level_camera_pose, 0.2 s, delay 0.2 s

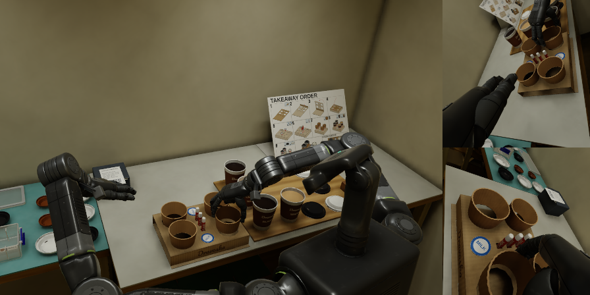R 85 835 965, 0 100 0, -96 0 27, 77, tips 15 2 124, 24 95 126, 6 93 126, -10 43 56, -22 42 51. L -259 713 798, 0 100 0, -53 0 -85, 30, tips 56 -104 75, 26 -143 96, 4 -153 102, -18 -145 97, -40 -123 85. Base. Camera 933, 4 51 86, 100 -7 0
R521709491500600500404500527077t500500500i500500500m500500500r500500500l500500500 L435678450500600500447500415030t500500500i500500500m500500500r500500500l500500500 B500500500

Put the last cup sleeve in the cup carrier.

R522710491500600500404500527063t500510500i500496501m500495500r500499500l501499501 L435678450500600500447500415029
